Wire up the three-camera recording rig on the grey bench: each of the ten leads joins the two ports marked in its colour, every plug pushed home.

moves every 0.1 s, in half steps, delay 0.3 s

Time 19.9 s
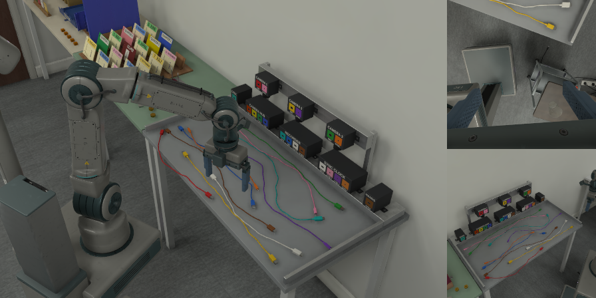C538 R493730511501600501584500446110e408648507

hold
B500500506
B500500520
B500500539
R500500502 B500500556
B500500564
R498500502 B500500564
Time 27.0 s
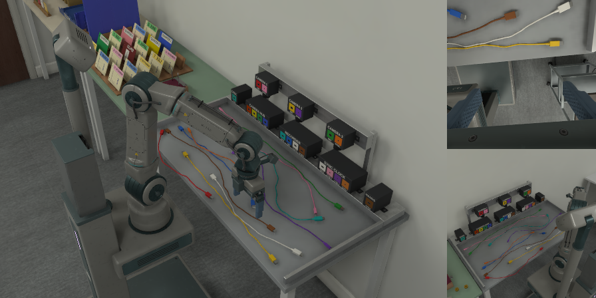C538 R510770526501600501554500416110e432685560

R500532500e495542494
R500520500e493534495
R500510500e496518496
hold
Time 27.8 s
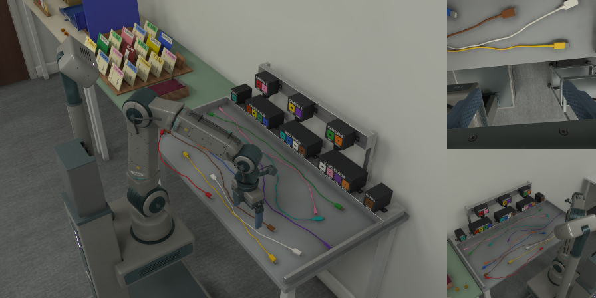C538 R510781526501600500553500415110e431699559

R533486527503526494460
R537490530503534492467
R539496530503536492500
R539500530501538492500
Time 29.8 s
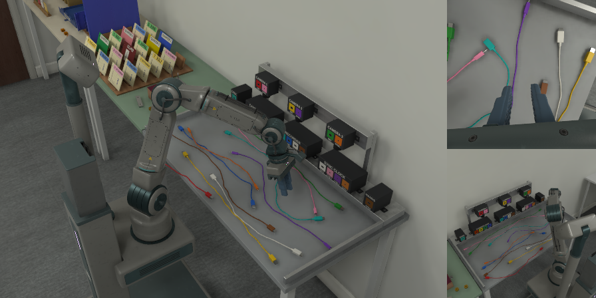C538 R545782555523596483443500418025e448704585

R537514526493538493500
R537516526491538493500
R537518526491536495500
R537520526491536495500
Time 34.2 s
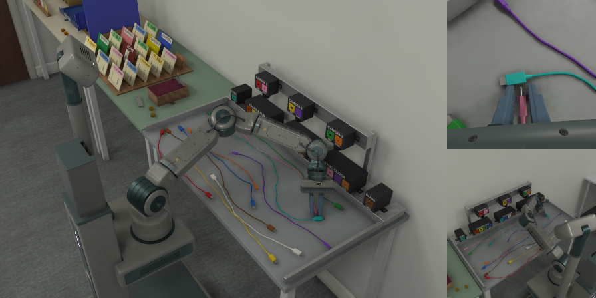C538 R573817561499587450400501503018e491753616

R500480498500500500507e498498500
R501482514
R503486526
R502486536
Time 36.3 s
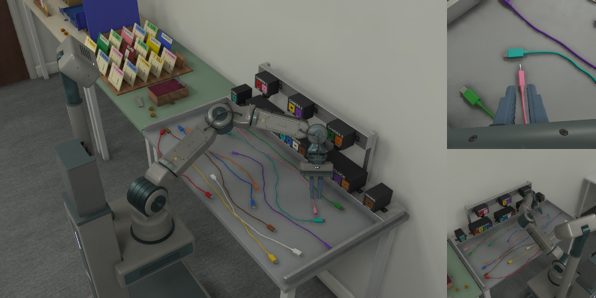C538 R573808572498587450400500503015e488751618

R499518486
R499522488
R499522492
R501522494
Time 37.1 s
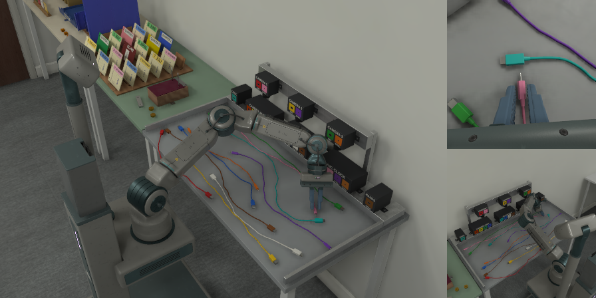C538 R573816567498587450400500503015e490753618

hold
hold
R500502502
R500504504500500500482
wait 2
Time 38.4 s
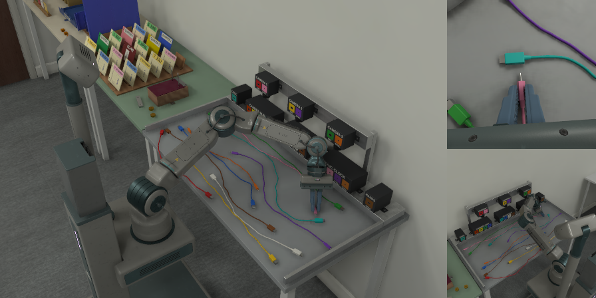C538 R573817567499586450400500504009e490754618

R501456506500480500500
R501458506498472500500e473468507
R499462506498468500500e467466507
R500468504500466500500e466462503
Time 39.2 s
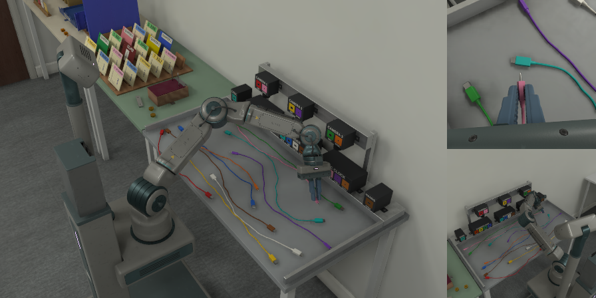C538 R573805569511587451402500478009e482744619

R499472510500464500500
R501474510500464500500
R499476510500464502500
R499474512500464500500
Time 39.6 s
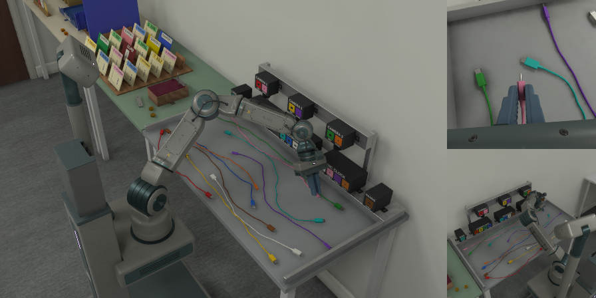C538 R573799570524586456412500453009e475735617

R499474514500462500500
R500476516500462500500
R502478516500464500500
R502480516500464500500
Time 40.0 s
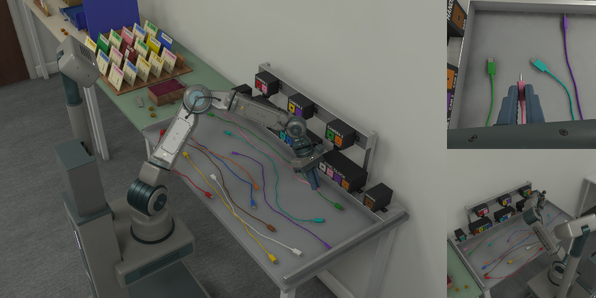C538 R573794573535586463427500432009e469726612

R500480520500464500500
R500484522500464500500
R500488524500462500500
R503492526502462500500
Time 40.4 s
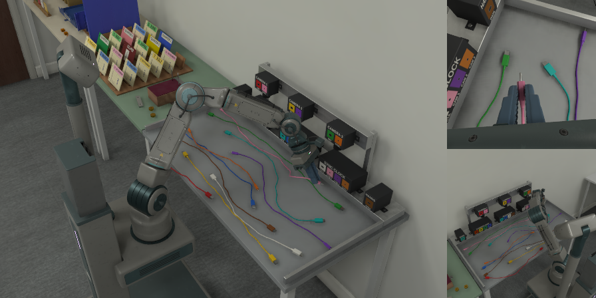C538 R573789576543586474448500415009e463718605

R503496526502464502500
R505502528500464502500
R505508526500464500500
R504512524502464500500
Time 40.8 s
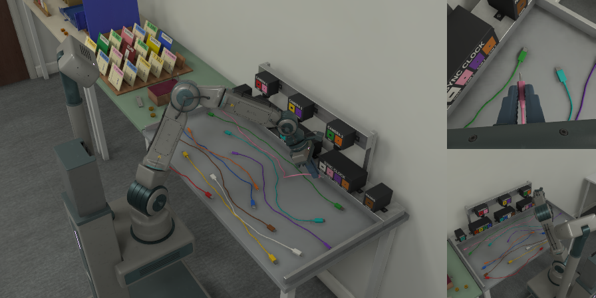C538 R573786581549586486473500404009e460712596

R506514523502462500500
R506516521500462500500
R506520520500464500500e516502478
R506520518502464500500e520504478
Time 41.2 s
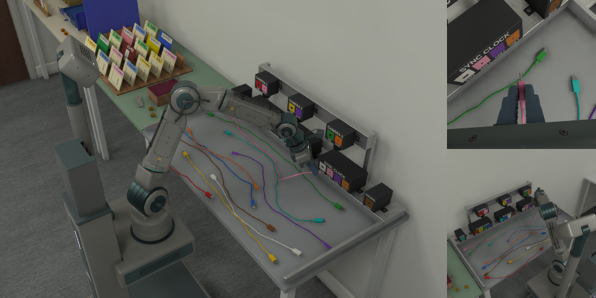C538 R574787586551586499498500400009e461710589

R508524517502462500500
R509524513500462500500
R509526513500464500500
R509528513500468500500
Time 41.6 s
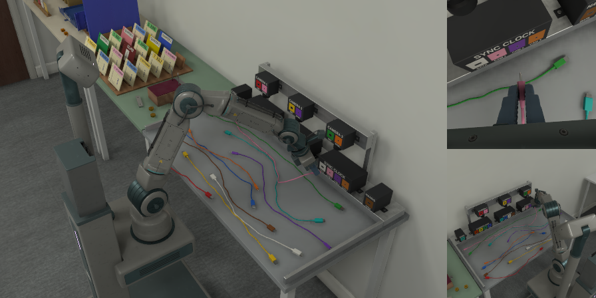C538 R575791591550586513524500403009e464710584

R511532511502474500500
R513534511500482500500
R511528511
R509518509500498500500
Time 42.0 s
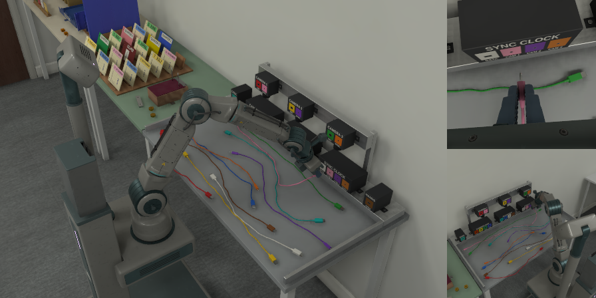C538 R577796593546586524546500411009e470712579

hold
R504504500
hold
hold
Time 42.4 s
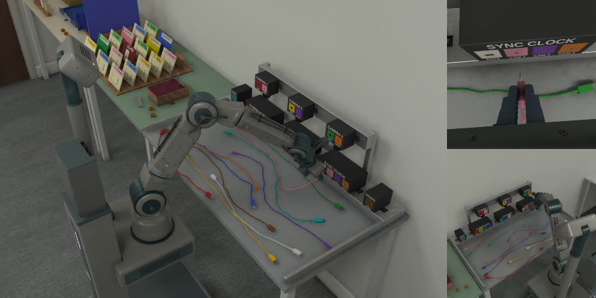C538 R579802596543586529555500417009e475715578

hold
R505500506
R511500511
R516502517502498500500
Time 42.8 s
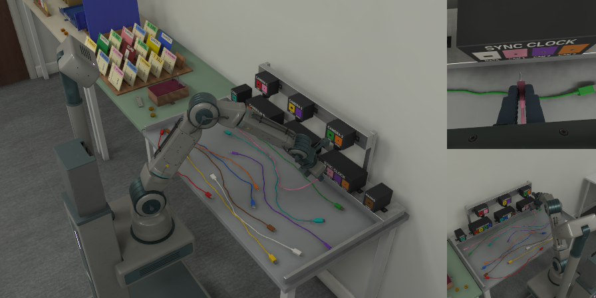C538 R580802596543586529555500417009e475715578

R518502518
R518502516
R518500516
R517500512
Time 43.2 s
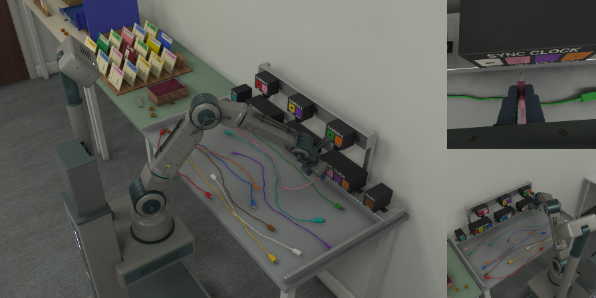C538 R582803598543586530556501417009e477717579

R517500510500500498500
R517500510
R517500512
R515500509
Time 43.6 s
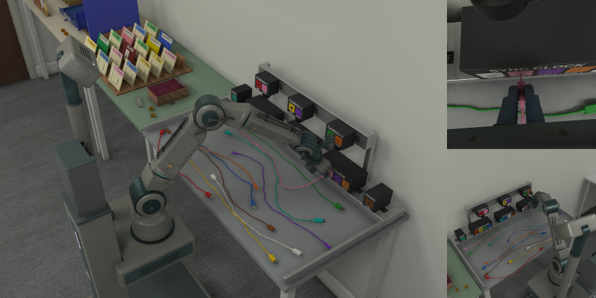C538 R586803601542585530556501417009e480719581

hold
hold
R519504512
R526506516
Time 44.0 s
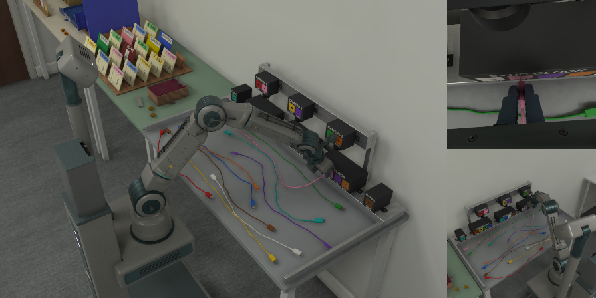C538 R587803602542586529556501417009e481720582

R526506516
R519506512
R511502507
R502500502
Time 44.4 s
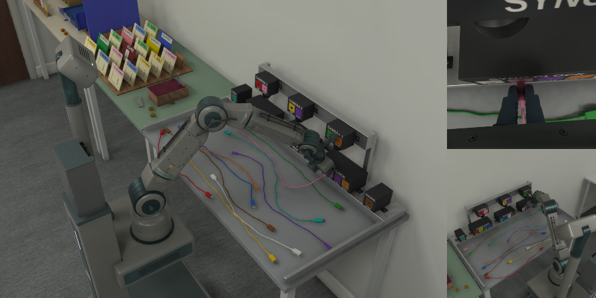C538 R588803602541586529556501417009e482721582

R500500502
hold
hold
R502500502502498500511
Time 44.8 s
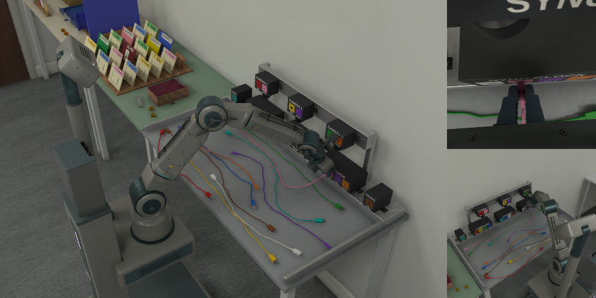C538 R588803602542586529556501417009e482721582

hold
hold
hold
R498498498
R498494496
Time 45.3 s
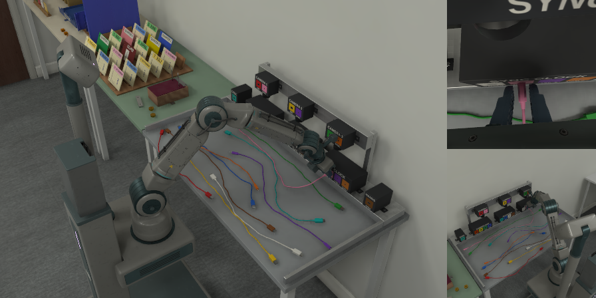C538 R588803603543585530556501417020e482721582

R493486493
R485470489
R473456487500500500510
R456452486500494500500
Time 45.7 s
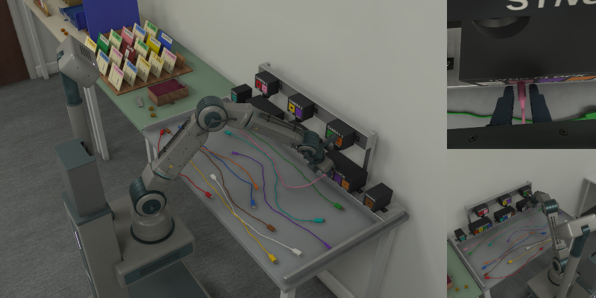C538 R588802602543585530556501417020e481720581

R440454488500484500500
R427464493500474500500
R417474498500468502500
R416484502498464502500
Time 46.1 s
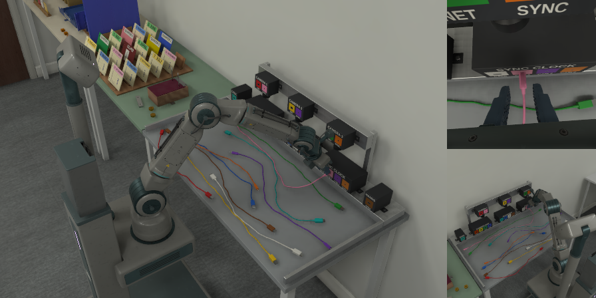C538 R582795600543585531557501418030e475715579

R414486505500462502500
R414490507500460502500
R414494507500460502500
R414496507500462500500
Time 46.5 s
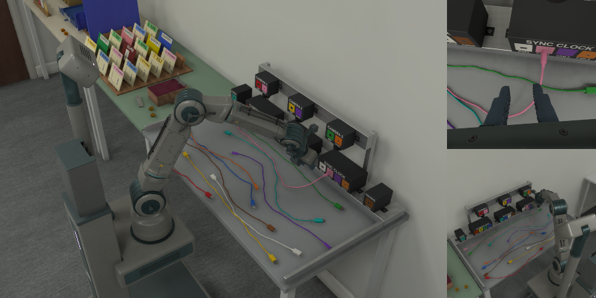C538 R566789599535585539573501432030e464708573

R412496507500462500500
R412498507500462500500
R414500509498462502500
R414502509498462502500
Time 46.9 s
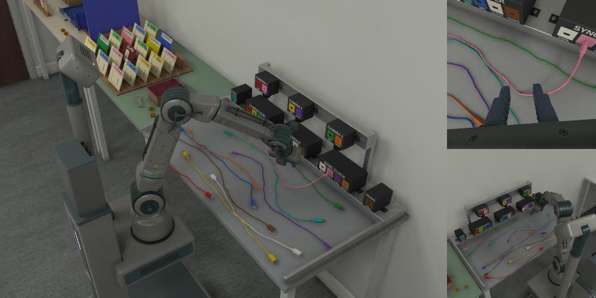C538 R548788600523585547589500455030e454704569

R414504509500462502500
R414506509500462500500
R414508509500462500500
R415510511500460500500
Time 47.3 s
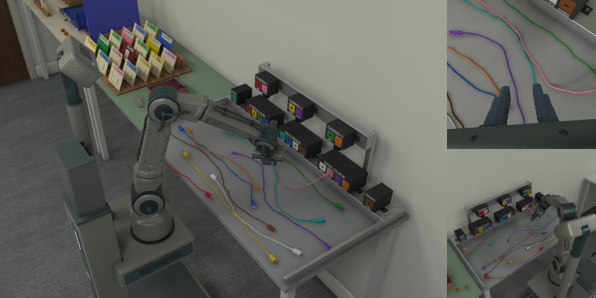C538 R530787602510586550598500481030e445701566

R417514510500460502500
R417516512498462502500
R417520512498462500500
R419526514500462500500
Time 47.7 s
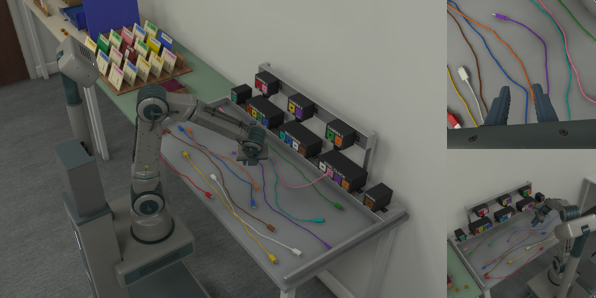C538 R512789603496586551600499509030e437699565

R423534514500466500500
R433542515500474500500
R445546516500482500500
R465542514
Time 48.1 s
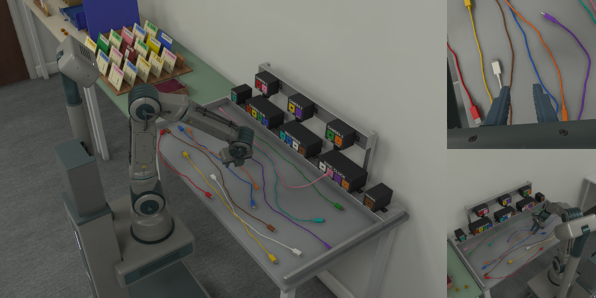C538 R497793605484586548595500532030e431699564

R479532510
R490518505500500500500
R496508502
R500502500
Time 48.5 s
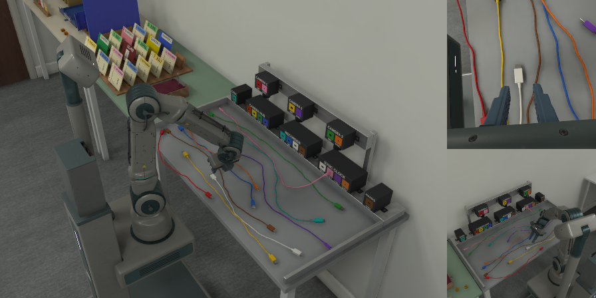C538 R484802609476587544588500548030e431698565

hold
hold
hold
R498508504
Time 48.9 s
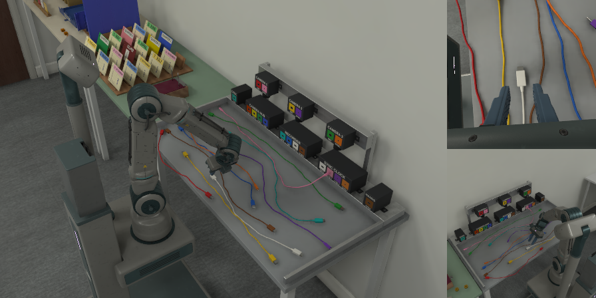C538 R482805610476587544588500548030e431699565

R495520509500498500500
R491532515
R488540519
R490540517
R493534513
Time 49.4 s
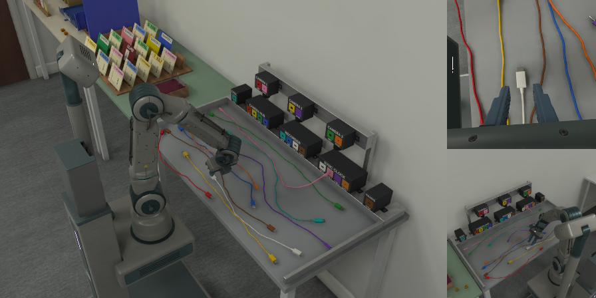C538 R482808611476587544587500549030e433699566

R497522506
R496514504
hold
R500502500
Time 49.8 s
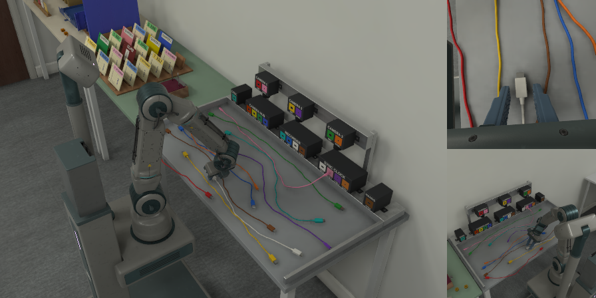C538 R480816614475586544587500549030e439700568

R500500500500500500470
hold
hold
hold
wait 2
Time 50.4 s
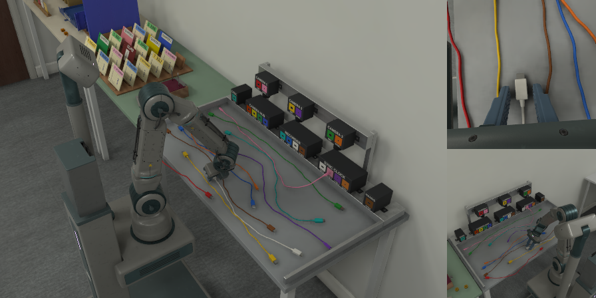C538 R479817614476586544587500549030e440700569

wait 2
R500494498
R502484498
R506466497500504500500
R510450497498510500500
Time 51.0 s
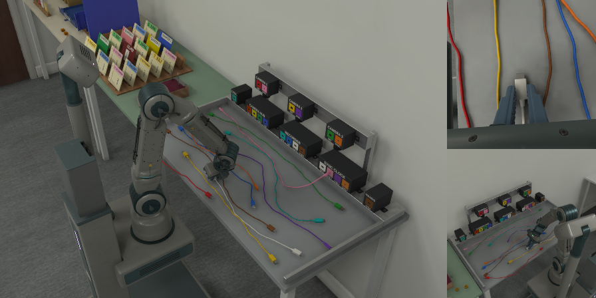C538 R479817614476586544587500549014e440700569

R518438496500520500500
R526434499500530500500
R537436504500536500500
R543442510500536500500
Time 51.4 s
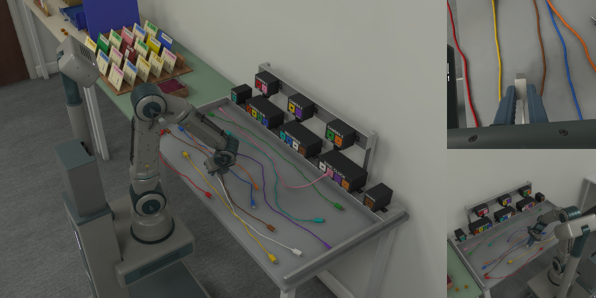C538 R481809614478587544589500545014e434699567

R552450513500536500500
R556458516500538500500
R560464520500538500500
R564470522500538500500
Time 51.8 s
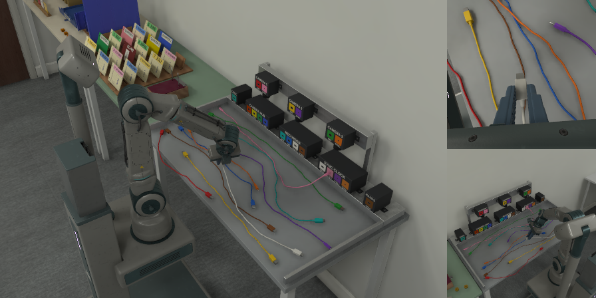C538 R489796615489587549598500521014e425698563

R568478521500536500500
R569484523500536498500
R569488525500538498500
R569492527500538498500
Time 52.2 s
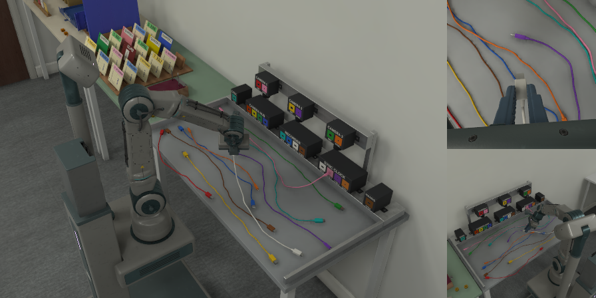C538 R501789619503587550600500494014e425698564

R569496525500538500500
R569500527500538500500
R569504527500538498500
R569508527500538498500
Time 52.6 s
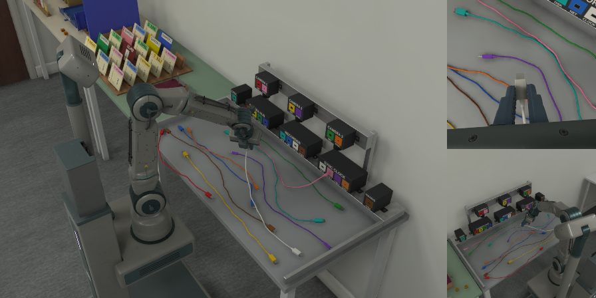C538 R514786624514587548596500471014e432699566

R567512527500538500500
R565516528500538500500
R565522528500538498500
R563526528500536498500
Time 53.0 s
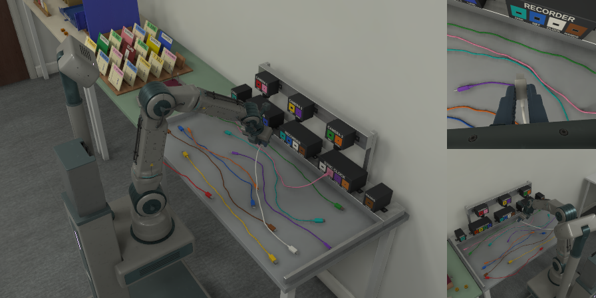C538 R530787630528587541583500444014e440700570

R561534526500534498500
R557538524500530498500
R547542523500520500500
R538542518500512500500
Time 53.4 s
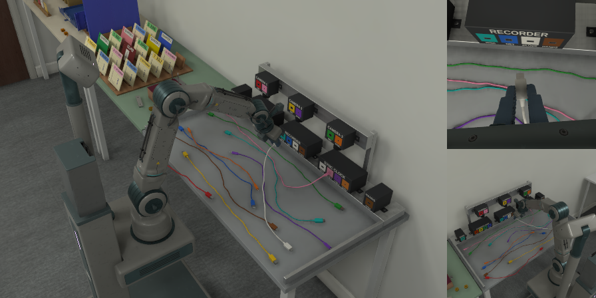C538 R542791635537587534567500426014e450703578

R525534512
R515520509
R506508503
R504502502
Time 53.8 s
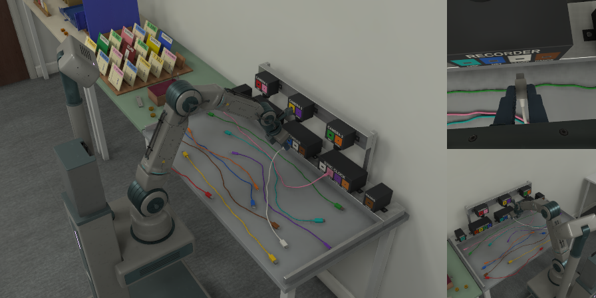C538 R553801641542587527554500416014e459709587

hold
R500500500
hold
hold
R504500502
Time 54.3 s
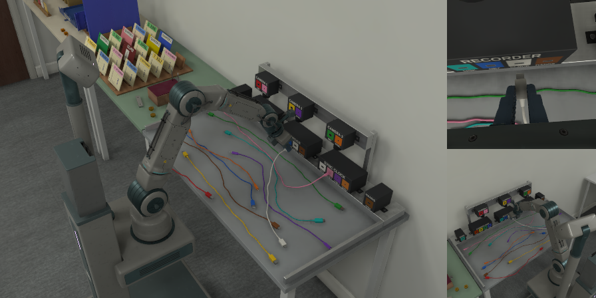C538 R554803641542587527554500416014e462710589

R509500505502502498500
R511502509504502498500
R511502509
R513502509
R515500509
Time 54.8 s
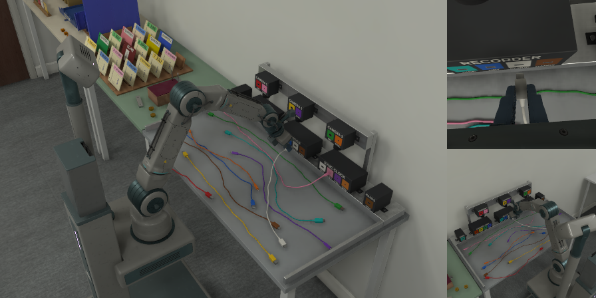C538 R555803642543586527554500416014e462711589

R515500511
R515500509
R513502509
hold
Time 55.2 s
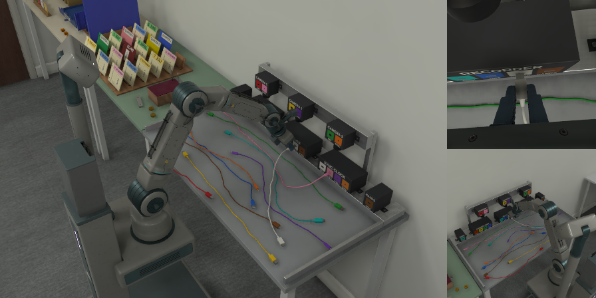C538 R557803644543586528554501416014e464712590

R511502507
hold
R511502507
R517504510
